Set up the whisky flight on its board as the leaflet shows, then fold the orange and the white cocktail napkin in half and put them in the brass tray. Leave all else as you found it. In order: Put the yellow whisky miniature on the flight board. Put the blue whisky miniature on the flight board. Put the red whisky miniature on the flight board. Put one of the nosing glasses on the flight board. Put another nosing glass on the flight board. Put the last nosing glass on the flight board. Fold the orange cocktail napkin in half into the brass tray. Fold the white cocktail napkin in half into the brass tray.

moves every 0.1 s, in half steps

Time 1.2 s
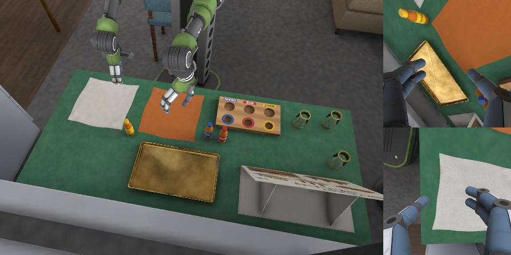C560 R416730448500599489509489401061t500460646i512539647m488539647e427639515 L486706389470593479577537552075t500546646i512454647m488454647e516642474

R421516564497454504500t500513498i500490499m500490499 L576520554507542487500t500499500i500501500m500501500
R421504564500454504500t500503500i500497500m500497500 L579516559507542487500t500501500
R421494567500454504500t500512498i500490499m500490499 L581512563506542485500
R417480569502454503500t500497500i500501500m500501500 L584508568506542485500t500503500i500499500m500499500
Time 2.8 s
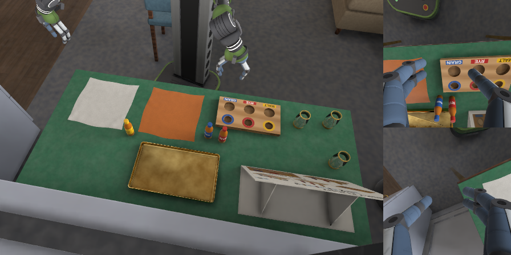C560 R350710486504600499586496450054t500464645i512535646m488535646e415652546 L542711434498600501595502468074t500546646i512456647m488456647e533656526

R392510483498458501500 L515502515
R412510483498466501500 L506500506499502498500
R435508486498474501500
R461504492498484501500 L501498502
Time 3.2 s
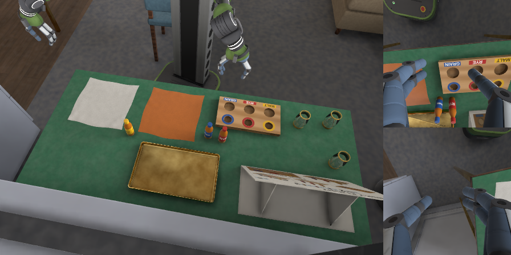C560 R332712482504600500596496471054t500464645i512535646m488535646e406648541 L544712436499600500594501465074t500546646i512456647m488456647e533656528

R482502496
hold
hold
hold
hold
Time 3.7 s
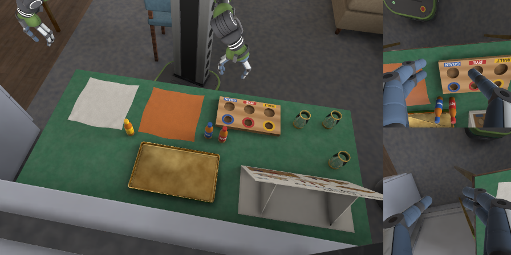C560 R331712482504600499596496473054t500464645i512535646m488535646e405647540 L544712436499600500594501465074t500546646i512456647m488456647e533656528

hold
R504498503
hold
hold
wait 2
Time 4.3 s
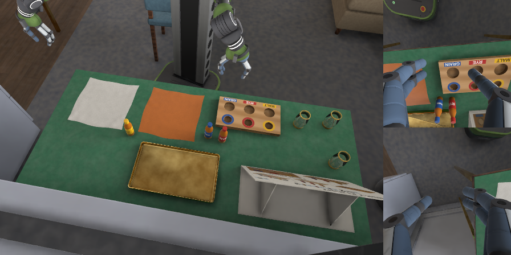C560 R331712482504600499596496473054t500464645i512535646m488535646e405647540 L544712436499600500594501465074t500546646i512456647m488456647e533656528

B501503501
B503509504
B507519508
B511529513
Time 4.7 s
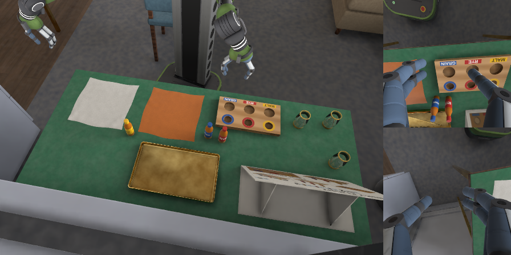C560 R335712477504600499597496475054t500464645i512535646m488535646e408647537 L549711433500600500594500466074t500546646i512456647m488456647e536656526

B514539517
B516547520
B519554523
B521559525
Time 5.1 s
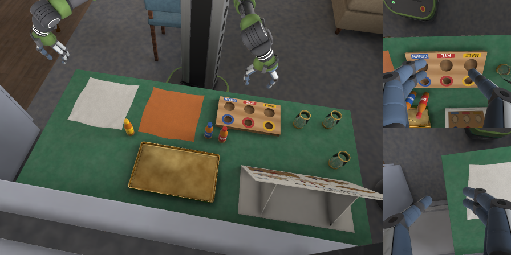C560 R357712451504600499598496481054t500464645i512535646m488535646e424647518 L573712421499600500596501472074t500546646i512456647m488456647e552656514

B522563527
B522565528
B522566529
B522566529
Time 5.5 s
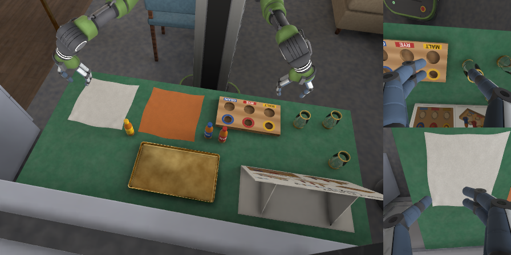C560 R384712424504600500599496488054t500464645i512535646m488535646e449647493 L601712410499600500598501479074t500546646i512456647m488456647e577656500

B522565528
B521561526
B519556524
B517549522
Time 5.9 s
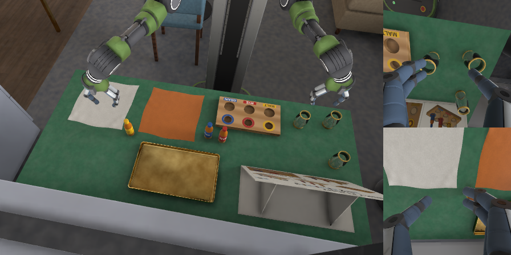C560 R419712394503600500600497496054t500464645i512535646m488535646e474647471 L637712399499600500599501488074t500546646i512456647m488456647e601656488

B515542519
B512533515
B509524510
R496500505 B505514506
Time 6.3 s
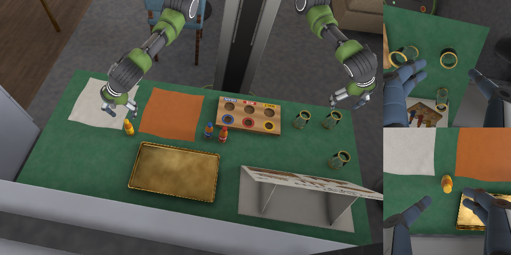C560 R435712382503600500600497500054t500464645i512535646m488535646e489647459 L653712395499600500600501492074t500546646i512456647m488456647e616656482

hold
hold
hold
hold
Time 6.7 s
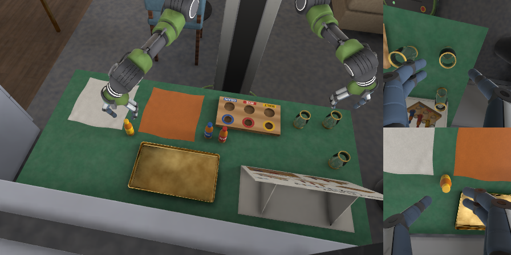C560 R435712382504600500600496500054t500464645i512535646m488535646e491647458 L652711395499600500600501492074t500546646i512456647m488456647e617656481

hold
hold
hold
hold
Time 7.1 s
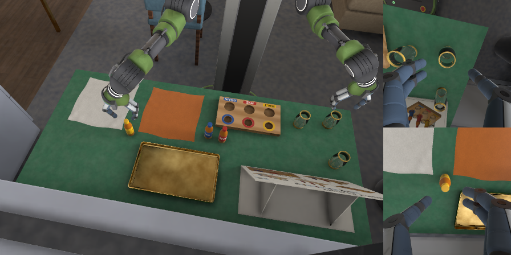C560 R436712381504600500600496501054t500464645i512535646m488535646e491647458 L653712395499600500600501492074t500546646i512456647m488456647e617656481

hold
hold
hold
hold
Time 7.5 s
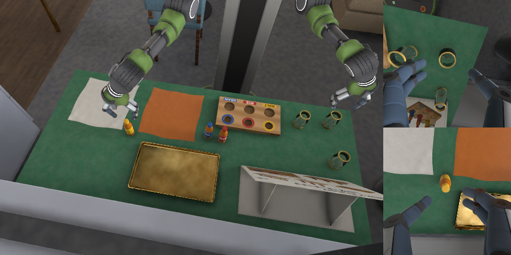C560 R435712382504600500600496501054t500464645i512535646m488535646e491647458 L653712395499600500600501492074t500546646i512456647m488456647e617656481

R500516504
R497534506
R496562509
R497580506500502500500
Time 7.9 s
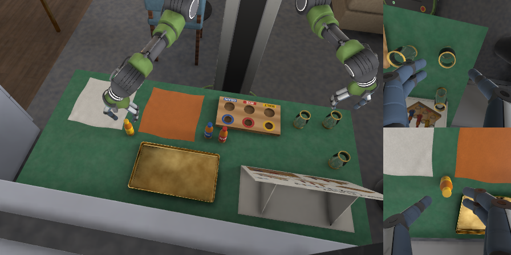C560 R435717382504600500600496501054t500464645i512535646m488535646e490647458 L653712395499600500600501492074t500546646i512456647m488456647e617656481

R498590505
R499586503
R501568502
R501548502
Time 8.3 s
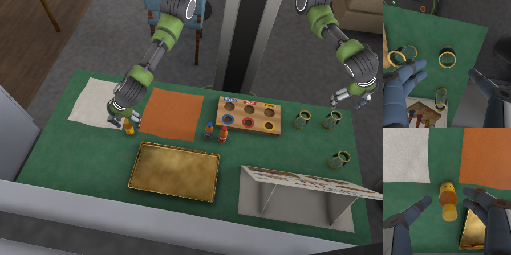C560 R434734383504600501600496500054t500464645i512535646m488535646e488645454 L653712395499600500600501492074t500546646i512456647m488456647e617656481

R501526502
hold
hold
hold
hold
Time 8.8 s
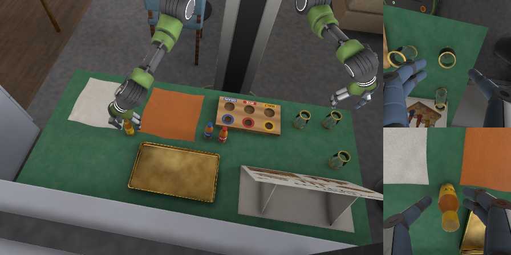C560 R434736383504600500600496500054t500464645i512535646m488535646e487644452 L653712395499600500600501492074t500546646i512456647m488456647e617656481

hold
Rt500505500i500495500m500495500
hold
hold
Rt500504500i500495500m500495500
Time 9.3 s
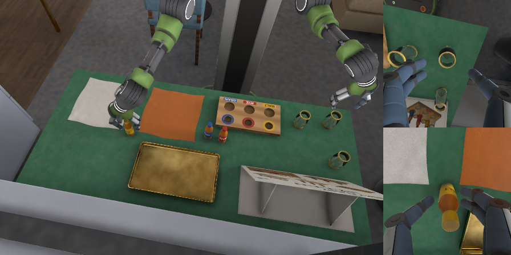C560 R434736383504600500600496500045t500469645i512531646m488531646e487644452 L653712395499600500600501492074t500546646i512456647m488456647e617656481

Rt500504500i500495500m500495500
Rt500504500i500495500m500495500
Rt500504500i500495500m500495500
Rt500504500i500495500m500495500
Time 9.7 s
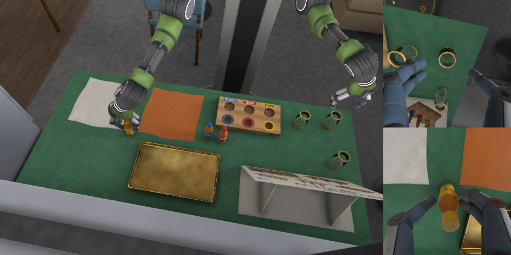C560 R434736383504600500600496500034t500473645i512525646m488525646e487644452 L653712395499600500600501492074t500546646i512456647m488456647e617656481

Rt500504500i500495500m500495500
Rt500504500i500495500m500495500
Rt500504500i500495500m500495500
Rt500504500i500495500m500495500
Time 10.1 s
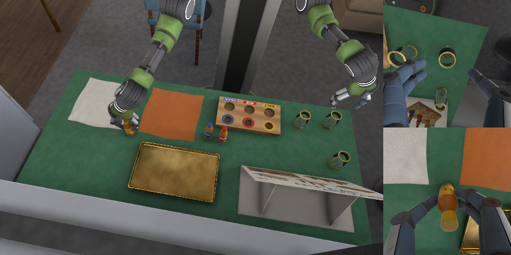C560 R434736383504600500600496500026t500477645i512520647m488520647e487644452 L653712395499600500600501492074t500546646i512456647m488456647e617656481

Rt500499500i500499500m500501500
Rt500506498i500496498m500495498
Rt500514495i500490496m500490496
Rt500520492i500486495m500485495
Rt500518493
R501496502i500486495m500485495
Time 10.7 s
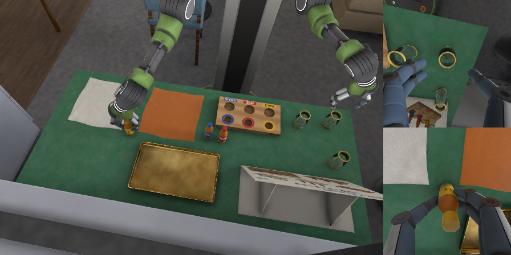C560 R434736383504600500600496500022t500479644i512519646m488519646e487644452 L653712395499600500600501492074t500546646i512456647m488456647e617656481

R501486502
R504470503
R515456503498498501500
R536454507498494501500
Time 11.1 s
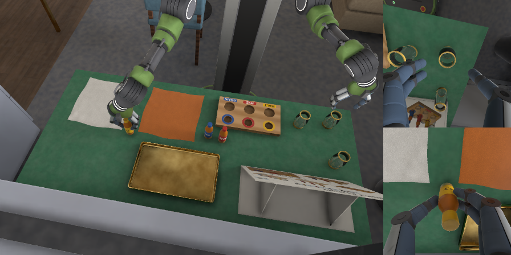C560 R435732383504600500600496500022t500480644i512519646m488519646e489645454 L653712395499600500600501492074t500546646i512456647m488456647e617656481

R569464512500490500500
R598480516500488500500
R621494520500484500500
R629502522500484500500
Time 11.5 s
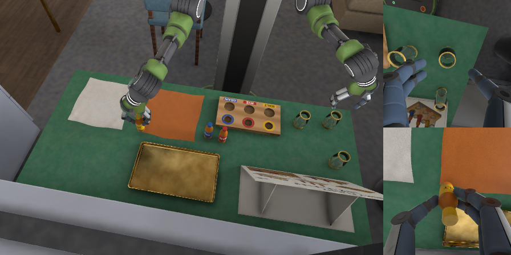C560 R450728385503600500600497507022t500480644i512519646m488519646e497651464 L653712395499600500600501492074t500546646i512456647m488456647e617656481

R632504523500482500500
R632502523500482500500
R632500523502482499500
R634496522502482499500
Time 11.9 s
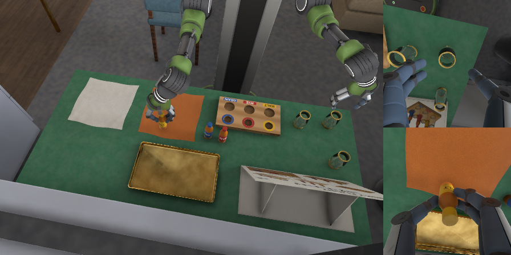C560 R473729388502600500598498518022t500480644i512519646m488519646e506654474 L653712395499600500600501492074t500546646i512456647m488456647e617656481

R633494520501482497500
R633492520499482498500
R632490518499482498500
R633492517499480498500
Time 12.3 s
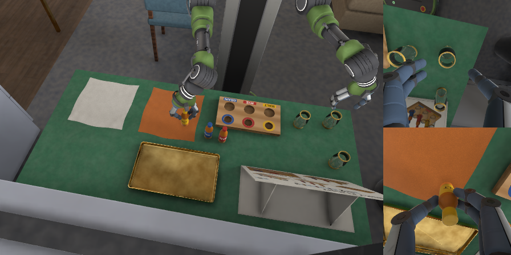C560 R496728391502600501596498528022t500480644i512519646m488519646e510656481 L653712395499600500600501492074t500546646i512456647m488456647e617656481

R633492513501480497500
R634494510501480497500
R634496506500480500500
R634498503500480500500
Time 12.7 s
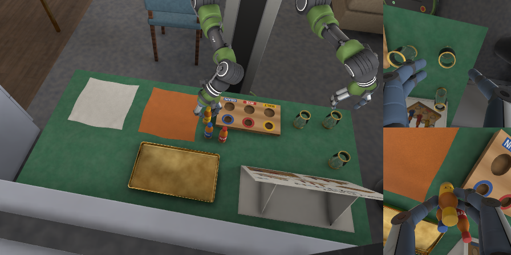C560 R519727393502600501592497540022t500480644i512519646m488519646e513656482 L653712395499600500600501492074t500546646i512456647m488456647e617656481

R632498499500478500500
R632498495501478497500
R633498492501478497500
R633496492501478497500
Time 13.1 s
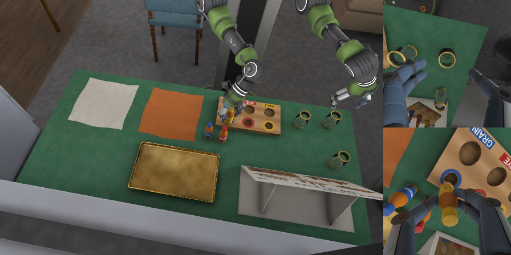C560 R540727393502600502587498550022t500480644i512519646m488519646e518654476 L653712395499600500600501492074t500546646i512456647m488456647e617656481

R633490492499478498500
R632484490499478498500
R630482491499478498500
R627482493502478499500
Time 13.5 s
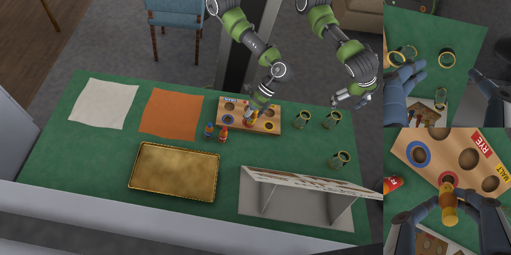C560 R566725390502600502578498562022t500480644i512519646m488519646e528651468 L653712395499600500600501492074t500546646i512456647m488456647e617656481

R611492498502480499500
R589506499500484500500
R557520500499490498500
R531528501
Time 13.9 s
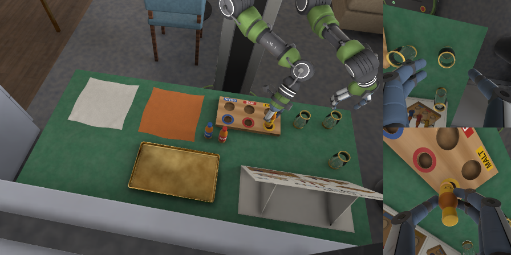C560 R583726389501600502571498570022t500480644i512519646m488519646e539646462 L653712395499600500600501492074t500546646i512456647m488456647e617656481

R510526501
R501516502
hold
hold
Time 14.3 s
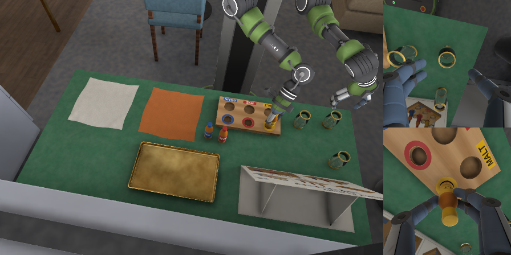C560 R585729389502600502571497570022t500480644i512519646m488519646e541645461 L653712395499600500600501492074t500546646i512456647m488456647e617656481

hold
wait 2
R495498503
hold
hold
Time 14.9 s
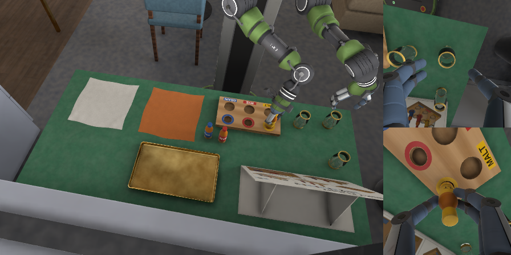C560 R585729389502600502571497570022t500480644i512519646m488519646e540645461 L653712395499600500600501492074t500546646i512456647m488456647e617656481

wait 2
R499496503
hold
R500498504
R500502504
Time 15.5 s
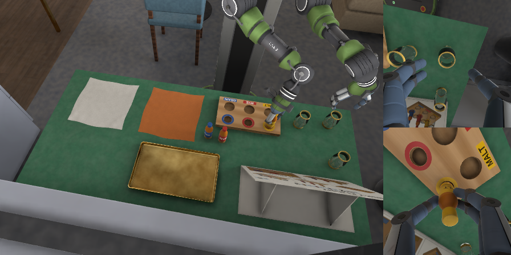C560 R585729390502600502571497570022t500480644i512519646m488519646e540645461 L653712395499600500600501492074t500546646i512456647m488456647e617656481

R499508503
R499510503
R498510501
R499510503
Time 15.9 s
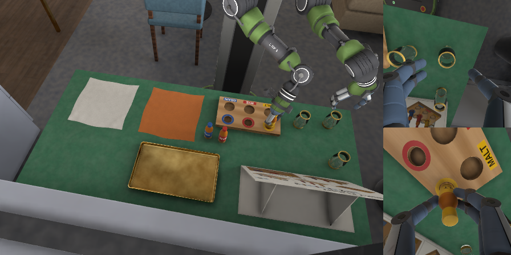C560 R585731390502600502571497570022t500480644i512519646m488519646e541645460 L653712395499600500600501492074t500546646i512456647m488456647e617656481

R499512503
R499512503
R499498503
hold
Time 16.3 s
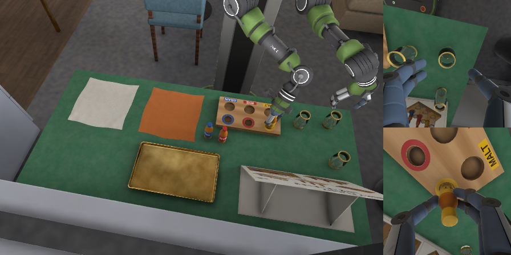C560 R585732390502600502571497570022t500479644i512518646m488519646e541644460 L653712395499600500600501492074t500546646i512456647m488456647e617656481

hold
R497498502
Rt500516495
hold
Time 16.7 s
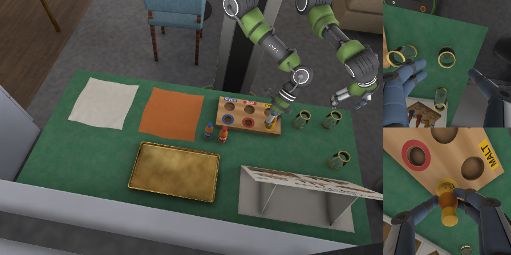C560 R585732390502600502571497570022t500479644i512518646m488519646e541644460 L653712395499600500600501492074t500546646i512456647m488456647e617656481

Rt500515495
Rt500507498i500493498m500493498
Rt500500499i500501500m500501500
R499496503t500499500i500502500m500502500
Rt500498500i500503500m500503500
R499486503t500497500i500504500m500504500
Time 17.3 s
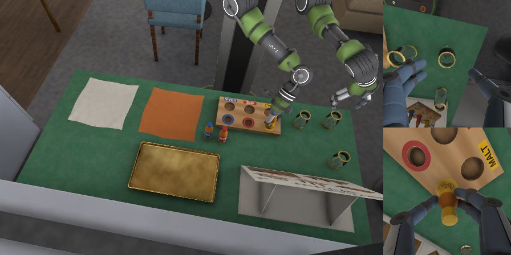C560 R585732390502600502571497570027t500477645i512521646m488521646e541645460 L653712395499600500600501492074t500546646i512456647m488456647e617656481

R499470503t500490500i500510500m500510500
R498450501t500487500i500513500m500513500
R497434502t500490500
R492418502500498500500t500495501
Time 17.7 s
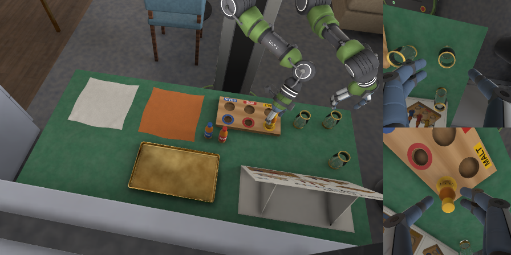C560 R585725390502600502571497570049t500466645i512532646m488533646e539646462 L653712395499600500600501492074t500546646i512456647m488456647e617656481

R482410505
R461416504500496500500
R436434501500494500500
R409458493500492500500
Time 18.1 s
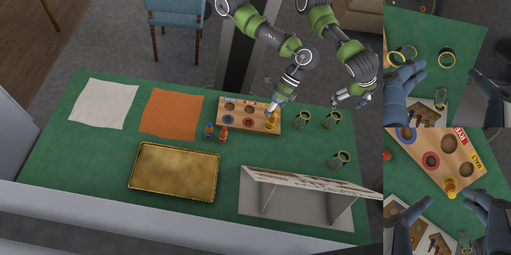C560 R579710390502600502569497572053t500464646i512535646m488535646e533649467 L653712395499600500600501492074t500546646i512456647m488456647e617656481

R389478486500490500500
R377492481500490500500
R375500481501490502500
R375506481501492502500
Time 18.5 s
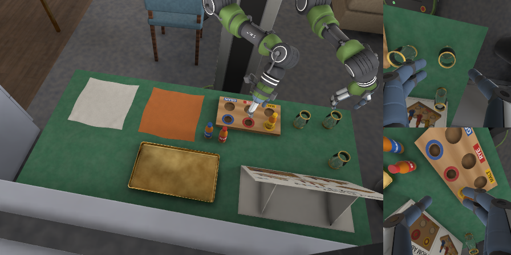C560 R559708387503600502565496576053t500464646i512535646m488535646e523653472 L653712395499600500600501492074t500546646i512456647m488456647e617656481

R376508480500492500500
R375510478498492501500
R375510478498490501500
R379512480498492501500
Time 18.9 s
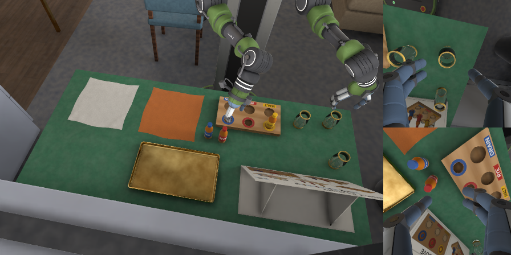C560 R538710383502600503561496579053t500464646i512535646m488535646e516654476 L653712395499600500600501492074t500546646i512456647m488456647e617656481

R389510482500492500500
R410508486
R432506490498496501500
R460504495
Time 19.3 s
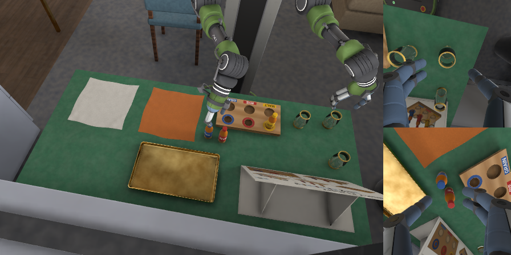C560 R521711380503600503558496581053t500464646i512535646m488535646e513655477 L653712395499600500600501492074t500546646i512456647m488456647e617656481

R481502499498498501500
R494498501
hold
hold
R501502502
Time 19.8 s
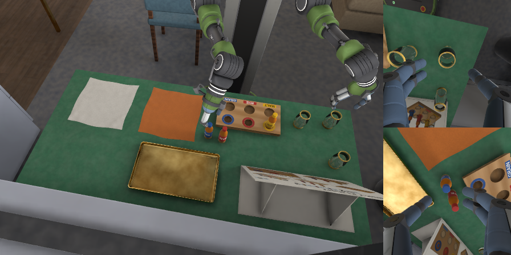C560 R519712379502600503557497582053t500464646i512535646m488535646e512655477 L653712395499600500600501492074t500546646i512456647m488456647e617656481

R498516501
R497536499
R497564499
R498584501
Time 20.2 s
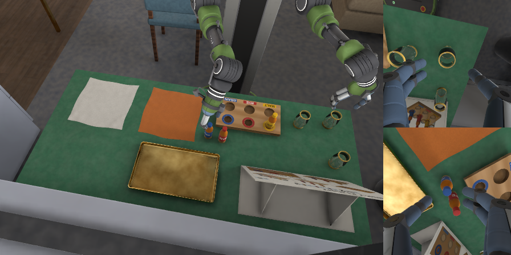C560 R518717379502600503557497582053t500464646i512535646m488535646e512655477 L653712395499600500600501492074t500546646i512456647m488456647e617656481

R499594503500500500500
R499590503
R499572503
R499550503
